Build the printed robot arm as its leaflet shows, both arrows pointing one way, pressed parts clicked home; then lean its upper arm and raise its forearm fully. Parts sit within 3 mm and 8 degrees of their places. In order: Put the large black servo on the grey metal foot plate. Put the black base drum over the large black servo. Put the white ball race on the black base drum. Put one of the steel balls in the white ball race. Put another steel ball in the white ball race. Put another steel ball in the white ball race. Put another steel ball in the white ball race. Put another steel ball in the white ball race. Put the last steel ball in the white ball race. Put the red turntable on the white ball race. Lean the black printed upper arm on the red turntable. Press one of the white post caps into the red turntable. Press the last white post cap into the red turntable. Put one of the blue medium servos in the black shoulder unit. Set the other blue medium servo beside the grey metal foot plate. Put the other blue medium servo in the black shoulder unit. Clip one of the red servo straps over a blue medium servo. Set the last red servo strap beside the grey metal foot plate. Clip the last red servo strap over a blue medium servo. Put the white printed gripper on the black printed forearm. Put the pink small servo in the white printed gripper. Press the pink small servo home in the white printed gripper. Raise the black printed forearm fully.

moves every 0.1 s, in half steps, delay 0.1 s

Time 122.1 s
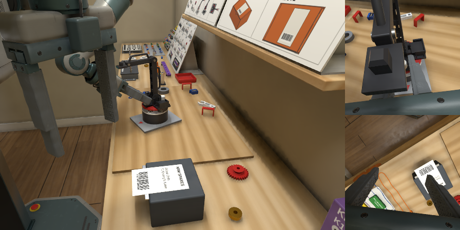C528 R470551327500600500550500587097e428501255 L480585433565561545556501417024e469485455

L451456471
L446454475497504505500
L444460490493508519500
L448470508489510530531
L449476521489512539500
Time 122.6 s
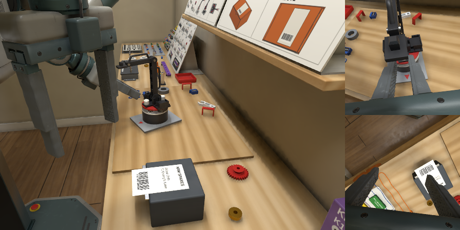C528 R470551327500600500550500587097e429501255 L470577428564564542555501416024e467480452

L449480523486512542500
L447478522487514543500
L451484526486514542500
L462492538484512543500
L482506561484510543500
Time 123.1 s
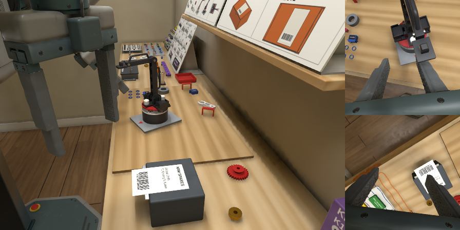C528 R470551327500600500550500587097e428501255 L460572432545584530545508411055e466473475

L503522582481510543500
L517534599481508543500
L525540608480508541500
L526540610480508541500
L528540611480508541500e416548653
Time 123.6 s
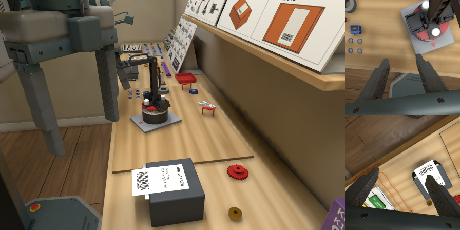C528 R470551327500600500550500587097e428501255 L460577449518597516536509407055e457478515

L526538612481508543500e420548625
L528536611482508540500
L526536612482508540500
L526536612482508540500
L526538612482508540500
